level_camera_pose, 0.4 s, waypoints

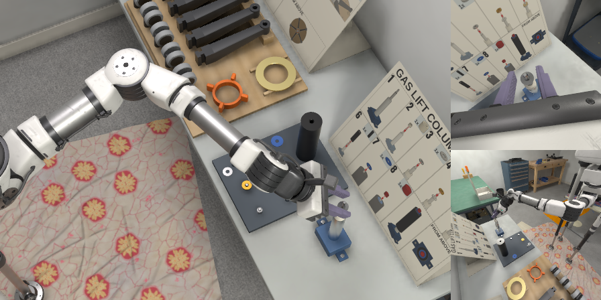R 232 1467 624, 74 67 -2, -3 0 -100, 35. Base. Camera 1682, -1 89 46, 100 1 0
R558867406574567498497500400035 B500500500

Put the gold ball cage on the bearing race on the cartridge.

R556866406574567498497500400036
